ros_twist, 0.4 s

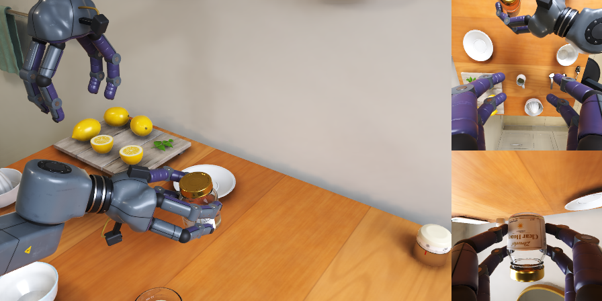R 894 184 130, 86 27 -42, -30 95 0, 60, tips 23 -39 175, 22 40 175, -22 35 175, -22 -35 175. L 696 293 308, -1 1 -100, -70 -72 0, 90, tips 22 59 176, 22 -51 176, -22 -51 176, -22 51 176. Camera 839 -452 620, 14 85 -51, 99 -16 0

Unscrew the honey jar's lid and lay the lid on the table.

right_twist: {linear: {x: -0.184, y: -0.041, z: 0.026}, angular: {x: -0.02, y: 0.02, z: 0.00}}
right_gripper: {position: 0.045}
right_thumb: {thumb_x: 0.000, thumb_y: 0.000, thumb_z: 0.000}
right_index: {index_x: 0.000, index_y: 0.000, index_z: 0.000}
right_middle: {middle_x: 0.000, middle_y: 0.000, middle_z: 0.000}
right_ring: {ring_x: 0.000, ring_y: 0.000, ring_z: 0.000}
left_twist: {linear: {x: 0.089, y: -0.191, z: -0.055}, angular: {x: -0.01, y: 0.00, z: -0.93}}
left_gripper: {position: 0.065}
left_thumb: {thumb_x: 0.000, thumb_y: -0.034, thumb_z: 0.000}
left_index: {index_x: 0.000, index_y: 0.015, index_z: 0.000}
left_middle: {middle_x: 0.000, middle_y: 0.015, middle_z: 0.000}
left_ring: {ring_x: 0.000, ring_y: -0.015, ring_z: 0.000}
